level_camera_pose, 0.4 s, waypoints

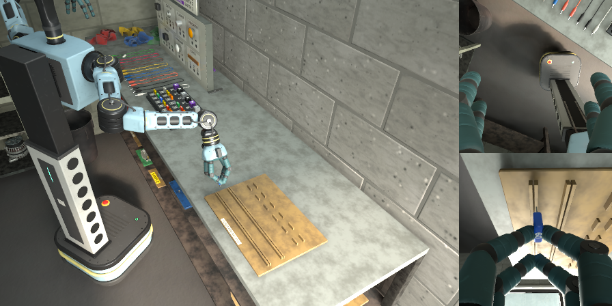R -23 872 934, 22 89 -40, 87 0 49, 1, tips 19 -6 130, 19 12 131, -19 3 130, -19 -6 130. L -719 566 1783, 0 100 0, 86 0 -50, 112, tips 19 66 131, 19 -66 131, -19 -66 131, -19 66 131. Base. Camera 1828, 1 63 78, 100 -1 0
R494718484522589460587500549001t500500500i500500500m500500500r500500500 L320642696500600500586500450112t500500500i500500500m500500500r500500500 B500500500

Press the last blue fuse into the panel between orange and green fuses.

R484715524523589461587498549000t500529479i500456463m500460462r500540463
